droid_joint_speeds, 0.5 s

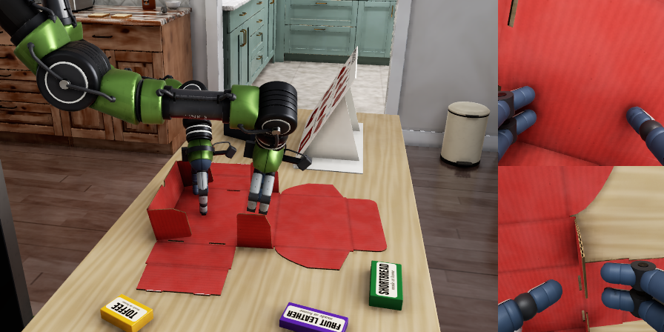R joints -5 31 55 38 -91 98, 609 -115 98, -16 -5 -99, -1 -100 5, 31, tips 0 -24 129, 12 24 131, -12 24 130. L joints -14 0 85 37 -69 110, 463 61 19, 0 1 -100, 24 -97 -1, 83, tips 0 51 145, 12 -50 147, -12 -49 147. Torso joints 719. Base. Camera 669 -1037 600, -8 91 -41, 100 9 0

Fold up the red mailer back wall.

[0.01, 0.05, -0.32, 0.01, 0.22, -0.18, 0.86, 0.000, 0.007, 0.004, 0.000, -0.009, 0.003, 0.000, -0.009, 0.003, 0.00, 0.00, 0.00, 0.00, 0.00, 0.00, 0.47, 0.000, 0.000, 0.000, 0.000, 0.003, -0.001, 0.000, -0.002, 0.001, 0.000, 0.000, 0.000, 0.000]
